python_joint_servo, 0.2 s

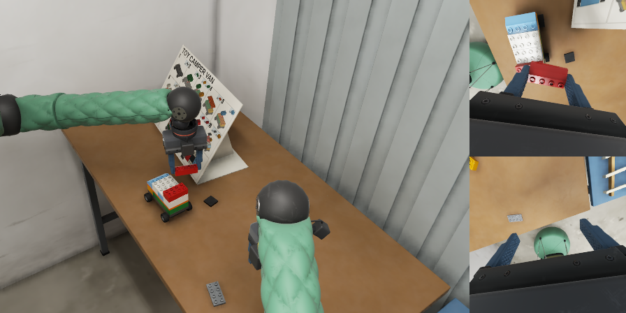R joints 63 36 -63 109 -108 106 -115, 732 -105 255, 0 0 -100, 0 -100 0, 110. L joints 41 49 -41 104 62 -103 117, 752 364 161, 1 0 -100, 98 -20 1, 62. Torso joints 727. Base. Camera 407 -499 993, 38 66 -65, 89 -46 5
right.servo_j([1.100, 0.621, -1.102, 1.895, -1.892, 1.848, -2.004])
right.gripper.move(0.110)
left.servo_j([0.716, 0.863, -0.715, 1.817, 1.082, -1.797, 2.034])
left.gripper.move(0.062)
torso.move(0.727)
base.move(0.000, 0.000, 0.000)

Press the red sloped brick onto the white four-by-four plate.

right.servo_j([1.101, 0.621, -1.102, 1.895, -1.891, 1.849, -2.004])
left.servo_j([0.647, 0.898, -0.662, 1.882, 1.092, -1.803, 2.331])
left.gripper.move(0.053)
